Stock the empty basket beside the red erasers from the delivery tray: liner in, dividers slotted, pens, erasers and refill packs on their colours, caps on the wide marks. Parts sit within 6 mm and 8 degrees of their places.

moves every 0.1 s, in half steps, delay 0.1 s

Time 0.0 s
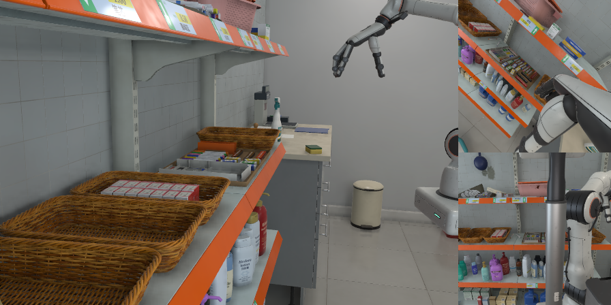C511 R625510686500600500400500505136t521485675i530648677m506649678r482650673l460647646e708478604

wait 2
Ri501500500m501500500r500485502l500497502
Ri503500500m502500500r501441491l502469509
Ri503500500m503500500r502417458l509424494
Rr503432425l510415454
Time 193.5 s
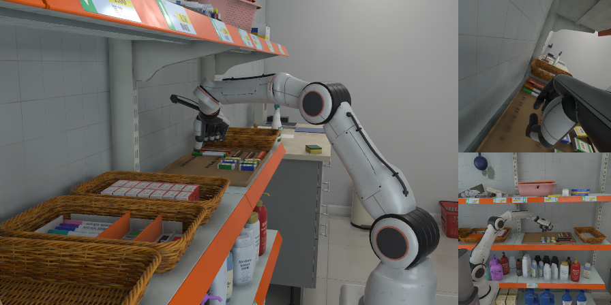C511 R475580647480595524522481596003t524549655i525584657m509562605r486557594l470556585e557525521

R528522600504498506500
R527520593
R521516574505498504500
R516512555
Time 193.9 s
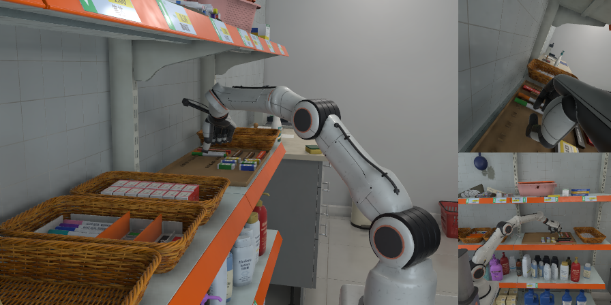C511 R480585668478594524521481596003t524549655i525584657m509562605r486557594l470556585e555536535

R511506534
R507504520
R503502508
hold
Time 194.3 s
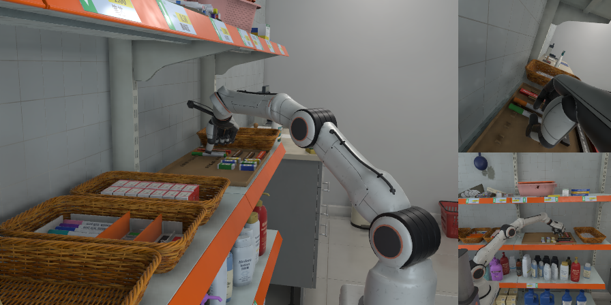C511 R483587675476594525521480596003t524549655i525584657m509562605r486557594l470556585e554543541

hold
R499496497501500503500
hold
hold
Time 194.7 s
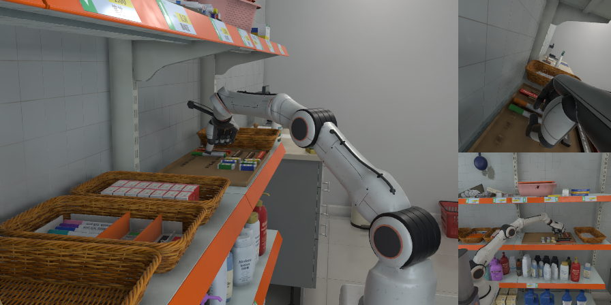C511 R482587675475594525521480596003t524549655i525584657m509562605r486557594l470556585e554543541

hold
hold
hold
R500496494
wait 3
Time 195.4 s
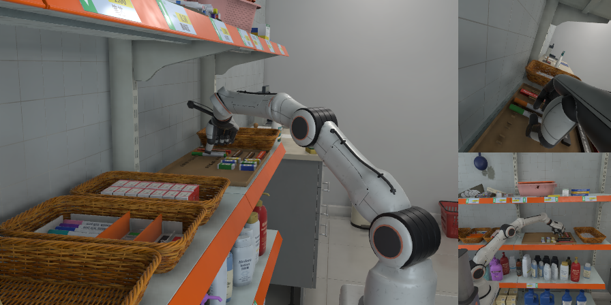C511 R482587675475594525521480596003t524549655i525584657m509562605r486557594l470556585e555542541

hold
R501500498
R498504499
R496506500
R496506500
R498506499
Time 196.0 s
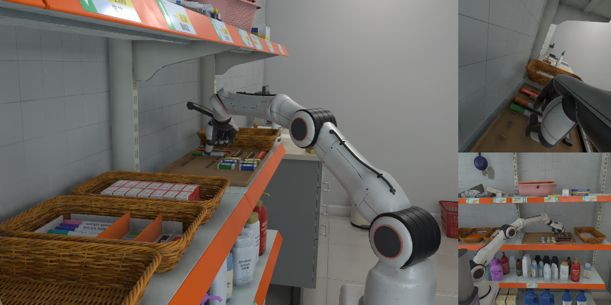C511 R481588675475594525521480596003t524549655i525584657m509562605r486557594l470556585e554543541

R501508498
R501510498
R501510498
R501506498
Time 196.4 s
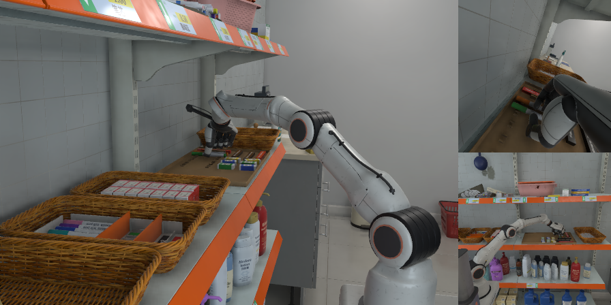C511 R481590675475594525521480596003t524549655i525584657m509562605r486557594l470556585e554544541

R501502496
hold
hold
Rt500504500i501495500
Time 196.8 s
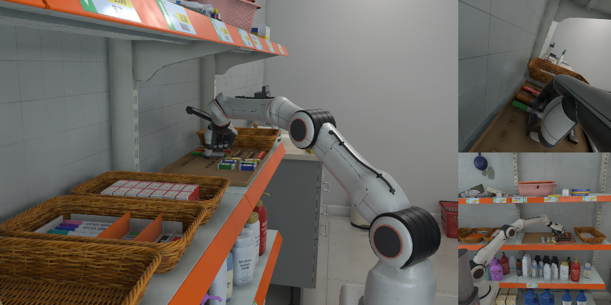C511 R481592675475593525521480596003t524549655i525584657m509562605r486557594l470556585e554544541

Rt500505500
Ri501495500
Rt500499500i500499500
Rt500501498i500497498m500500499r500500499l501500499
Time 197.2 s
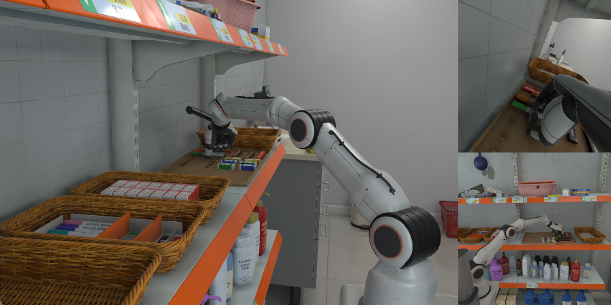C511 R481591675475594525521480596000t524552655i526581657m509562605r486557594l470556585e554544541

Rt501504497i501496497m500499495r500500496l501500496
Rt501504498
Rt501505498i501496498m500500495r500500496l501501496
Rm500500495r500500496l501501496
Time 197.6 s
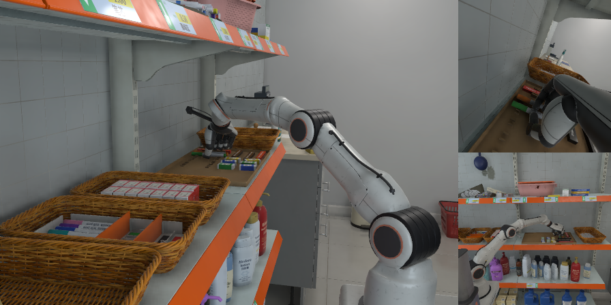C511 R481592675475594525521480596000t525551654i527580656m509561601r486557590l470556582e554544541

Rt500505498r500500496
Rt500503499i500497499m500500496r500501496l500501497
R501490496t500502499i500498499m500501496l500501497
R502472494m500501498r499502499l500501499
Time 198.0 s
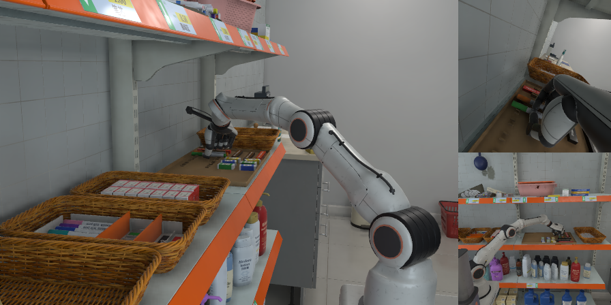C511 R481592675475594525521480596000t525551654i526580657m509562596r486557585l470557577e554544541

R497458480m500500501
R490458447498500499500r499501501l500499501
R482466418496500499500
R479472402496500499500
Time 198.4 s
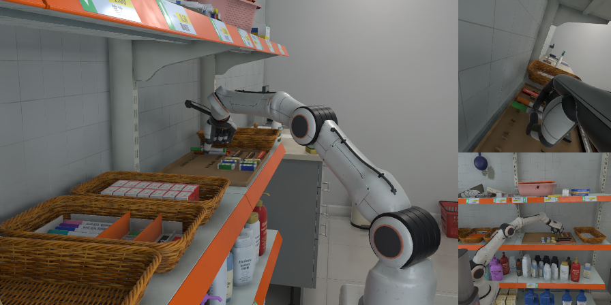C511 R480585670475594525521480596000t524551654i526580657m509562595r486558585l469558577e554539538

R477478395494500498500t500503499i500497499
R476482393t500504499r500501499
R478484393496500499500m500501498r500501498l501501499
R478486393494500498500t501505498i501496498m500501497r500501497l501501498
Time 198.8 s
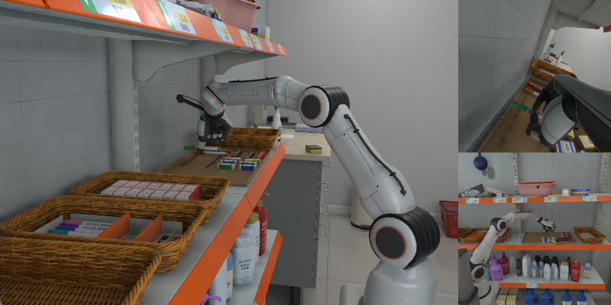C511 R475580648476594523521482596000t524552655i526580657m509562595r486559585l469557577e557526523

R479486392m500501496r500501497l501501497
R477488391m500501497r500501497l500501497
R477490391m500501497r500501497
R477490391
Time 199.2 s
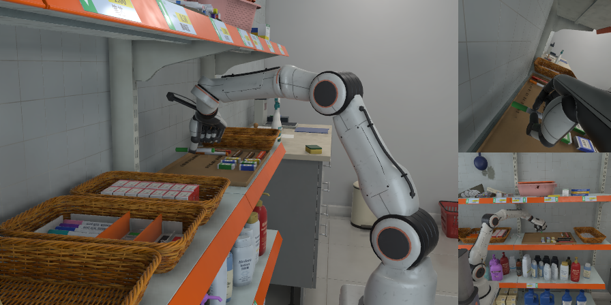C511 R470578625476595522521483596000t524552655i526580657m509563591r486560581l469558574e561517510

R477488391
R477488391
R476488393496500499500
R477488395
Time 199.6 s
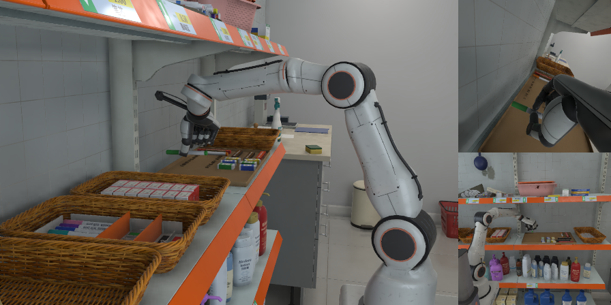C511 R464575602476595522521483596000t524552655i526580657m509564589r486560580l469559573e565512500

R474486392494500500500
R474488392
R472488393
R472490393
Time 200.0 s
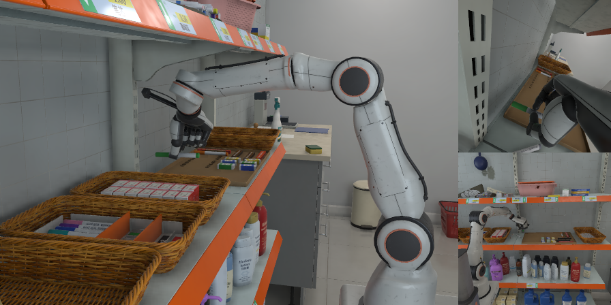C511 R459573579476595521521484596000t524552655i526580657m509564589r486560580l469559573e568510493

R471490395
R471492395497498501500
R469494394
R467494394497498501500
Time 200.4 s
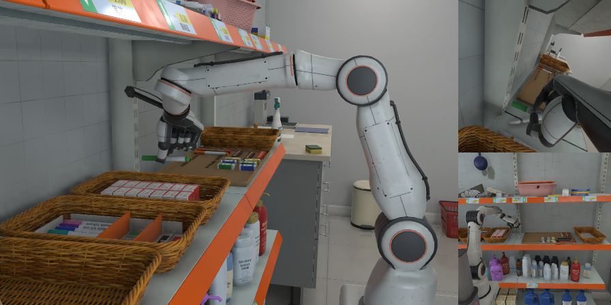C511 R453571556476595520521485597000t524552655i526580657m509564589r486560580l469559573e568510487

R467496394
R469498396496498500500
R467500396496496500500
R467498394496496500500
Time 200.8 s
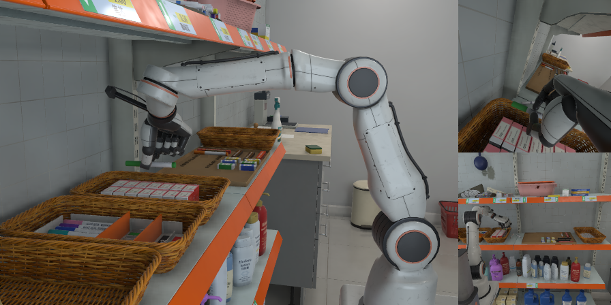C511 R446570533475595520520485597000t524552655i526580657m509564589r486560580l469559573e564511483

R469498396495498502500
R469498396495498502500
R469498396493498502500
R469498396493498502500
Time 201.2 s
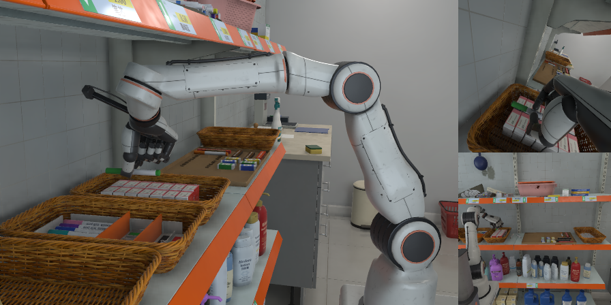C511 R439570510474595518519487597000t524552655i526580657m509564589r486560580l469559573e558513477

R470502399492496503500
R470506397490496503500
R470514397490498503500
R471524401491500501500
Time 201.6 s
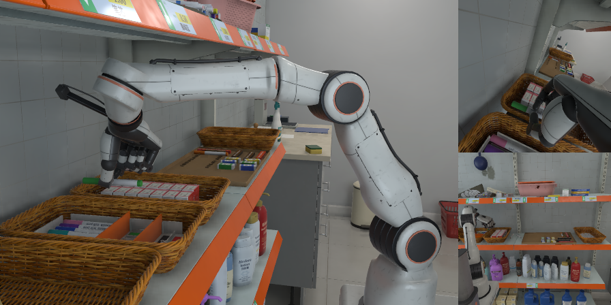C511 R432570487472595513518492598000t524552655i526580657m509564589r486560580l469559573e550518470

R474532405491500501500
R476538410491498501500
R480536422493498502500
R488530442495500502500
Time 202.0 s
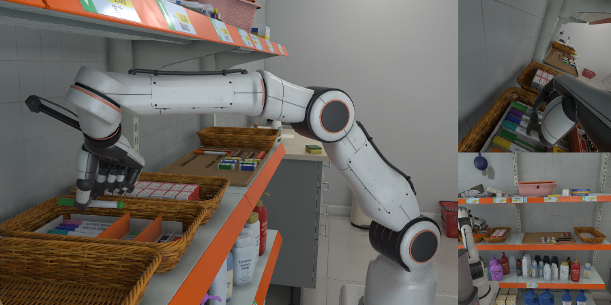C511 R426577466472596508518497598000t524552655i526580657m509564589r486560580l469559573e541526462

R491522460
R495512479
R498506489497498501500
Rt501504498r499501499
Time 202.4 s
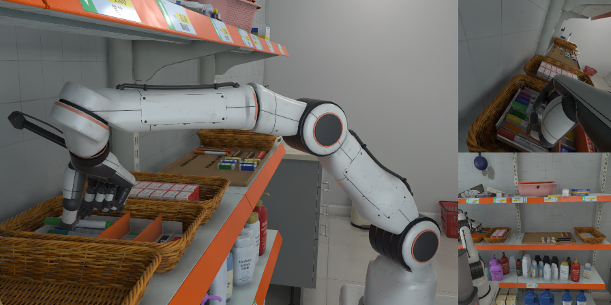C511 R424582456471596507518498598000t524552655i526580657m509564589r486560580l469559573e537531458

R503498499497500501500t501502499i500498499m500499501r499501501l501500501
Rm500499504r500499503l501499502
Rm500499505r500499504l501499503
Rm500499505r500499503l501499503
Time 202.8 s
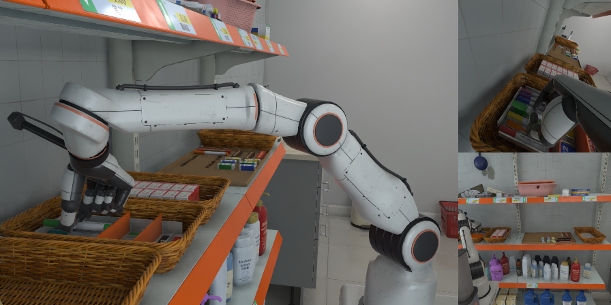C511 R424583455471595505518500598000t525552655i526580657m509563591r486560581l469559574e537531458

hold
Rr500499502l501499502
hold
hold
hold
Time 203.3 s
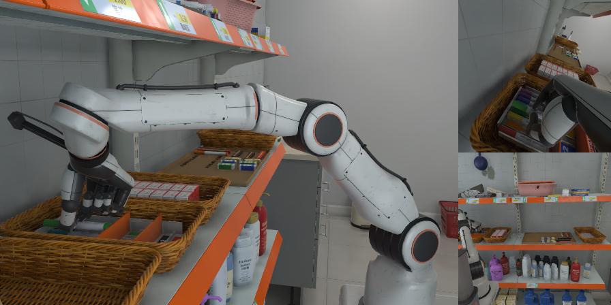C511 R424583455471595505518500598000t525552655i526580657m510562596r486558586l470557578e537531458

R504498506
hold
hold
hold
R501508503499500497500t500503499i500497499r500501499l500501499
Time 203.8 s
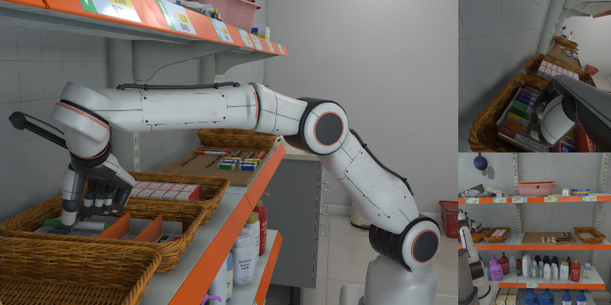C511 R424583456471595505518500598000t525552655i526580657m510562596r486558586l470557578e538530458

R501516503500502496500m500500499
R501518503500502496500
R501514503r500500499l501500499
R503506503
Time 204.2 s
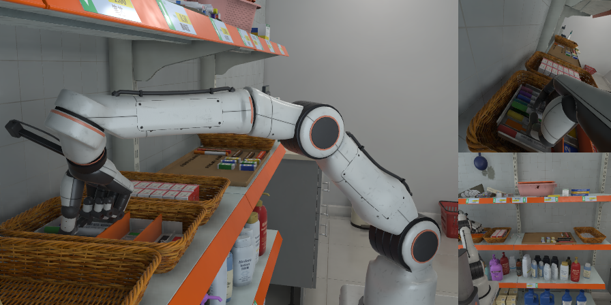C511 R424586456473596505519500598000t524552655i526580657m510562595r486559585l469558577e536532458

hold
Rt500501500i500499500l500500501
Rt500499500i500501500r500500501
Rt500498500i500502500
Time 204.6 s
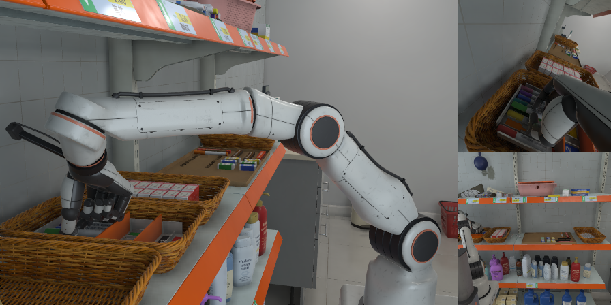C511 R424587456473596505519500598000t524552655i526580657m510562595r486559584l469557577e536532458

Rt500498500i500502500
Rt500497500i499504500m500500502r500500502l500500501
Rt500499500m500500503r500500503l501498503
Ri500502499l501498504
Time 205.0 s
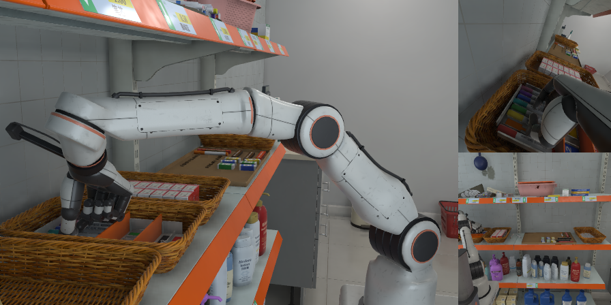C511 R424587456473596505519500598003t524549655i525584657m510562596r486559586l469557578e536532458

Rm499500503r500500503l501498504
Rm499500503r500500503l500500503
Rm500500503r500500503l501500503
Rm500500503r500499502
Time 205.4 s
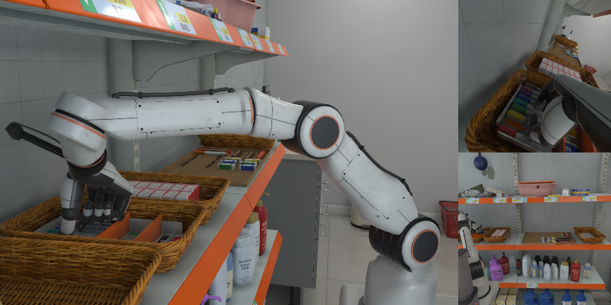C511 R424587456473596505519500598003t524549655i525585657m509562599r486559590l469555583e536532458

Rm500500503r500499502
R503496503t500501499m500500505r500498502l500500501
R504480506t500500499i500499500m500500503
R507460515502500501500m500500502
R514450542506500500500
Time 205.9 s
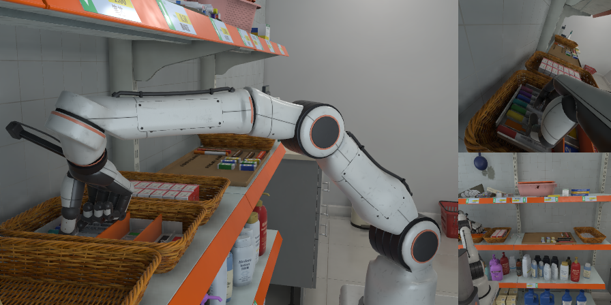C511 R424586457473596505519500598002t524549654i526585657m509561605r486557593l470555585e536532458

R521452570511502500500
R524456588513502499500
R525460593513502499500
R527466598511502498500
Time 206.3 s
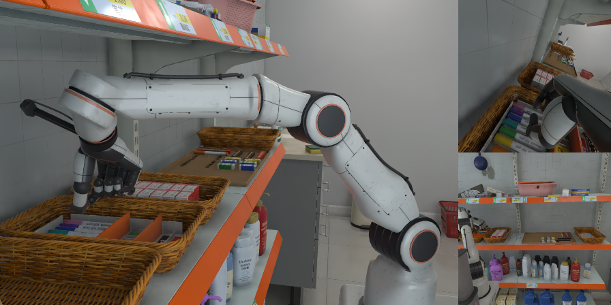C511 R427576470474596512519493598003t524549654i526584657m509561605r486557593l470555585e541526463

R527474600511502498500
R528482602511502500500
R528488602509502499500
R528492600509504499500
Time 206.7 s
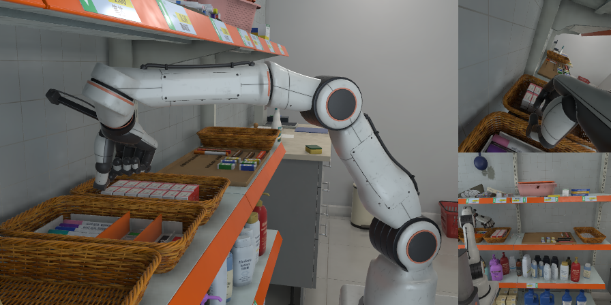C511 R432570492474595519520486597003t524549654i526584657m509561605r486557593l470555585e548519470

R530496603
R530498603506502500500
R531496604506502502500
R530498601506500502500
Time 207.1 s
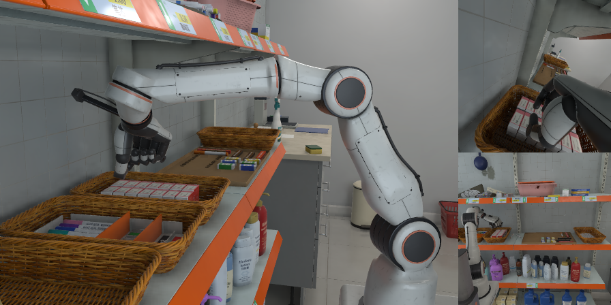C511 R438569514475594523521482596003t524549654i526584657m509561605r486557593l470555585e555515477

R530498601506500502500
R530500603
R531500604
R529500599
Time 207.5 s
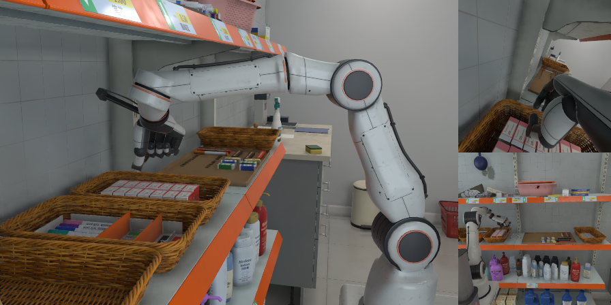C511 R444569536474593526521479596003t524549654i526584657m509561605r486557593l470555585e562512483

R526500589502500501500
R521500570
R517500547
R509500522
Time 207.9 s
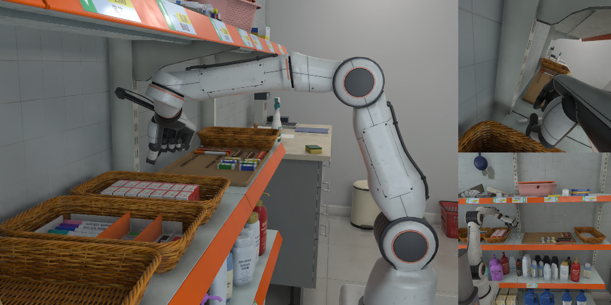C511 R449570556474593525520480596003t524549654i526584657m509561605r486557593l470555585e565511487

hold
hold
R503500499501500503500
hold
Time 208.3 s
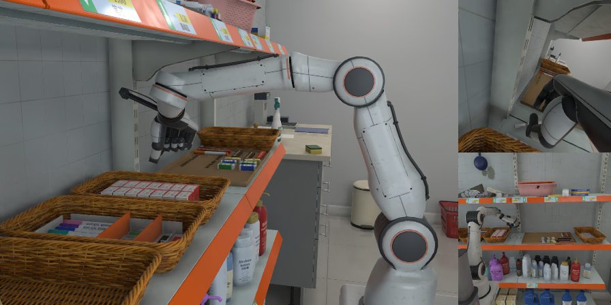C511 R449570559474593526521479596003t524549654i526584657m509561605r486557593l470555585e566510487

hold
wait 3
R501498498
hold
hold
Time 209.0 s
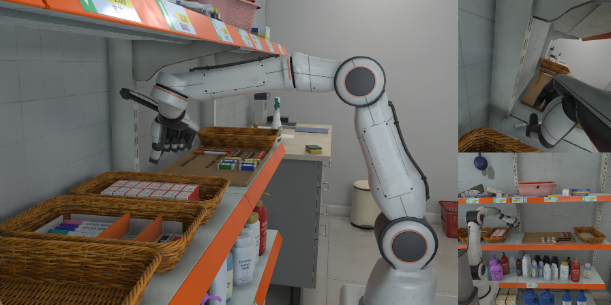C511 R449570558473593526521479596003t524549654i526584657m509561605r486557593l470555585e566510487

hold
B500495500
B500483500
B500468500
